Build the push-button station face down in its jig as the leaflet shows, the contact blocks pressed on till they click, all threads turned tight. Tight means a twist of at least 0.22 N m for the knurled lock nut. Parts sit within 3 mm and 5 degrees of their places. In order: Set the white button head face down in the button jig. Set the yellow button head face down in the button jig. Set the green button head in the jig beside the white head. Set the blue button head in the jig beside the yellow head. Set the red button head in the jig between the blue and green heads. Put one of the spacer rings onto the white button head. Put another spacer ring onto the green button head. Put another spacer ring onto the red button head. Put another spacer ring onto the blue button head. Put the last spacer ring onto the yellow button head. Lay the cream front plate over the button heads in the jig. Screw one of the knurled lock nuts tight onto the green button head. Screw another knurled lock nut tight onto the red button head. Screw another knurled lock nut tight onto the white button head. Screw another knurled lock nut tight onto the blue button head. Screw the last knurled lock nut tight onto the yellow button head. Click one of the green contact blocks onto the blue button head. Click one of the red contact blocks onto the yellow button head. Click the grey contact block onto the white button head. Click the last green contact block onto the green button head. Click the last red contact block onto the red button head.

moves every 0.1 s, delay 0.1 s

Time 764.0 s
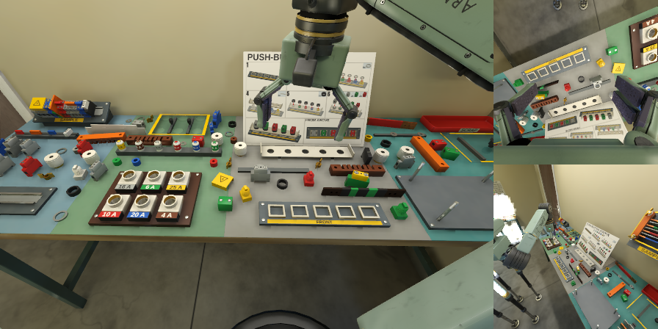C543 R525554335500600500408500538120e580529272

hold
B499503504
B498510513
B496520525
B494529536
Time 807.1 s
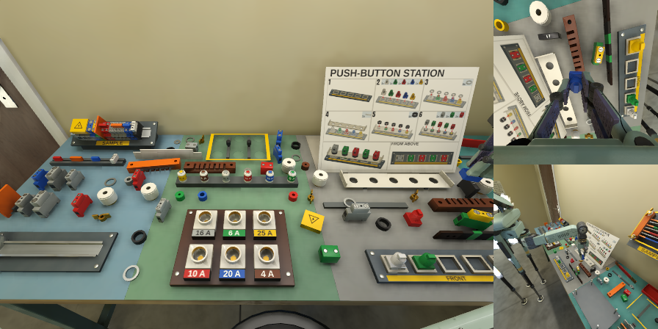C543 R632582340500600500476500403020e588540263

R497500488500498500500
R495500477500496500500
R493500467500494500500
R490501455500491500500
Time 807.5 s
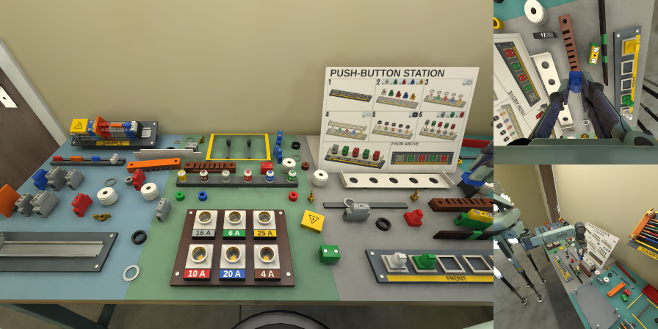C543 R630582335500600500479500402020e589540257

R488502448500490501500
R487505443500489501500e499511440
R487510444500489501500e499520442
R489520452500491501500e497519451
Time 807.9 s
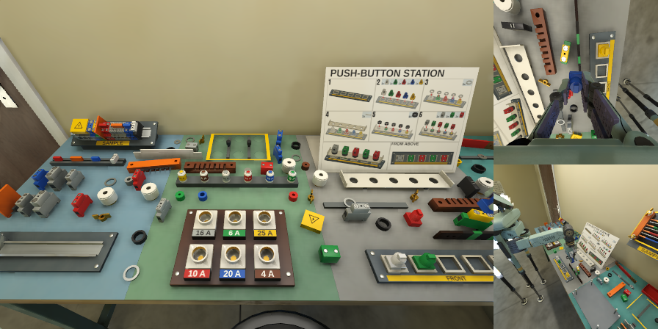C543 R626583315501600501492501400020e588539234

R491528462499493501500
R495534478499495501500
R498535492
R500527499
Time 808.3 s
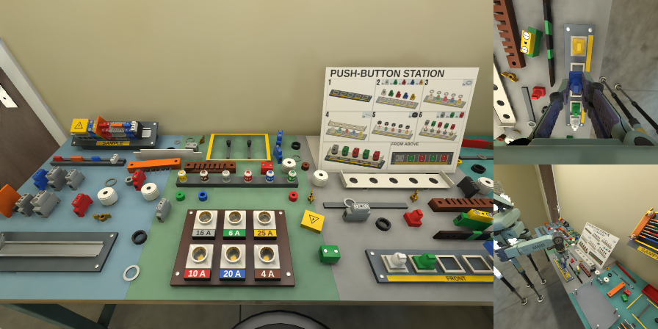C543 R622594300500600500503500400020e586547217

R500517500
R500508500
R500504500
hold
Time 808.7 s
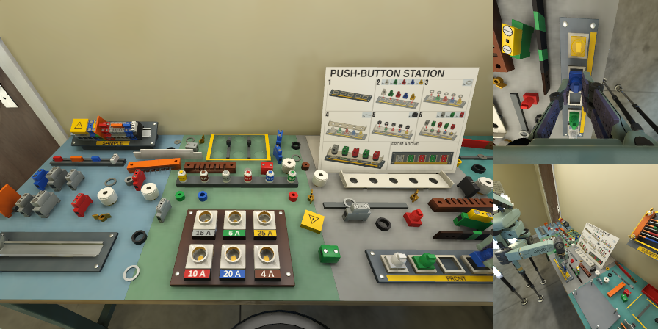C543 R622602299500600500503500400020e587551216

hold
R500500500
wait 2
R501504499500500500504
R501509499
R501512499
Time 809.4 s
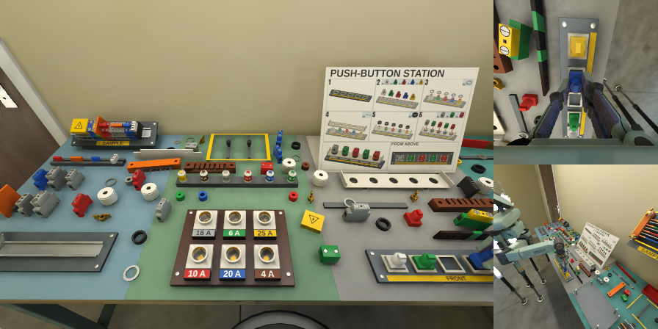C543 R622603299500600500503500400020e587551216

R500510500
R500506500
hold
hold
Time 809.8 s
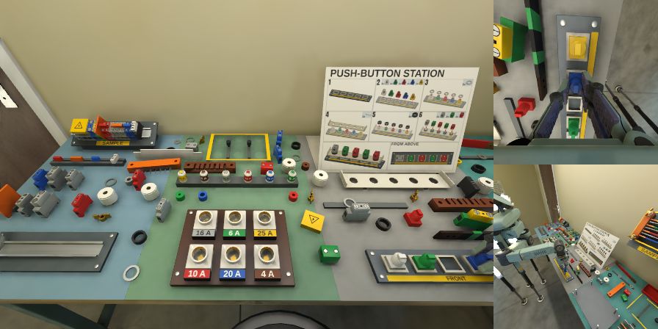C543 R622606299500600500503500400020e588553216

R500501500500500500510
hold
hold
hold
R500497500
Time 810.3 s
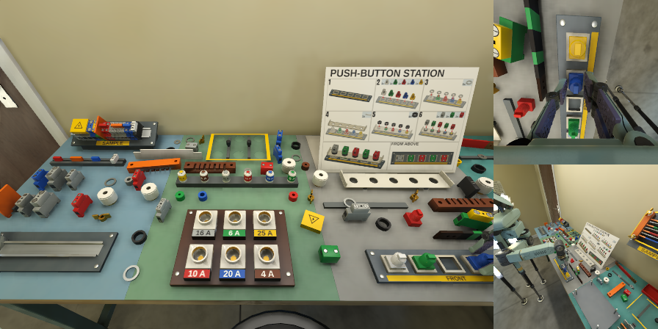C543 R622607299500600500503500400030e587553216

R500492500
R500482500
R499471501500499500500
R497466504500493500503
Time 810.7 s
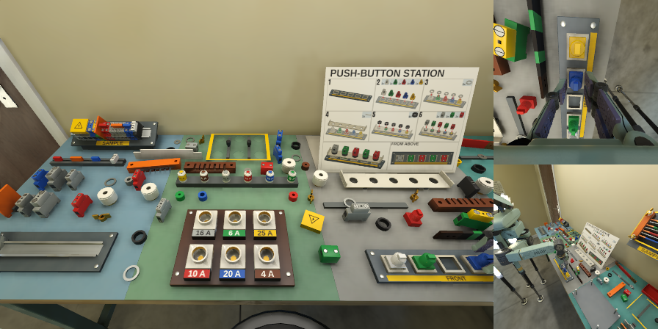C543 R622603299500600500503500400030e587551216

R493466511500483500500
R489474519500471500500
R484483527500460500500
R481491531500452500500
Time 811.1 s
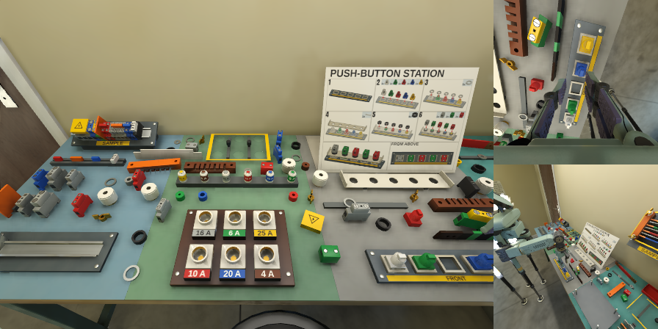C543 R620591302500600500519500402033e587546220

R479497533500449500500
R479501533500447500500
R479505532500448500500
R481510530500453500500e504502523
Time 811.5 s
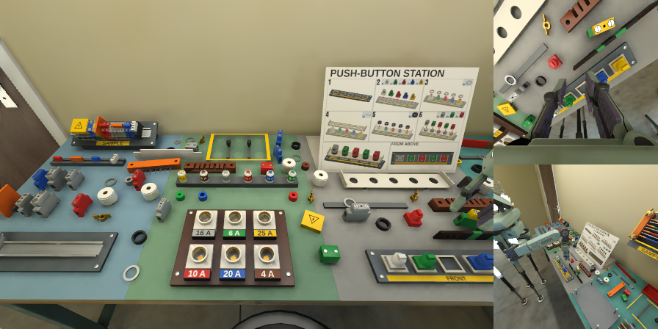C543 R611588316500600500582500442033e591549231

R485518525501462500500e503502517
R490520516501474500500
R495519508501486500500
R498513503500495500500
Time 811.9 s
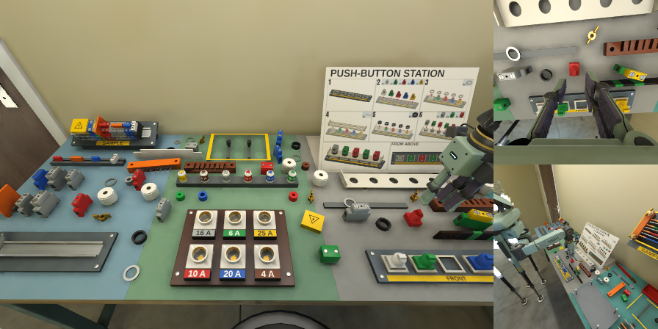C543 R605594327500600500600500494033e593551239

R499507501
hold
hold
hold
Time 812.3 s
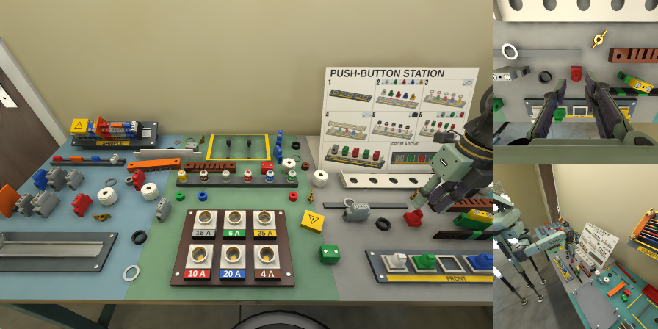C543 R605598328500600500600500499033e593553239

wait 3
R501506500500500500497
R501512499
R501520499
R501523500
